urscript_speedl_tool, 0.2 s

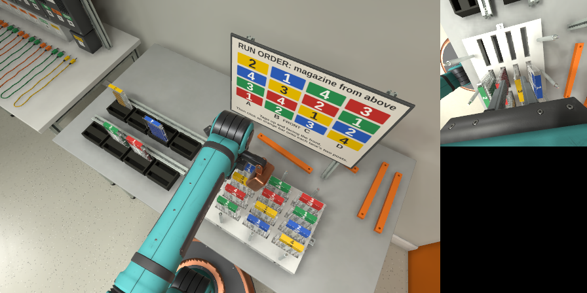R 10 740 319, 0 100 0, 54 0 84, 29. Base. Camera 905, -3 88 48, 100 3 0

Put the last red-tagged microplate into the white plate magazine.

speedl(in_tool([0.237, -0.049, -0.022, 0.00, 0.00, 0.00]), a=5)
rq_move(187)
set_base([0.000, 0.000, 0.00])
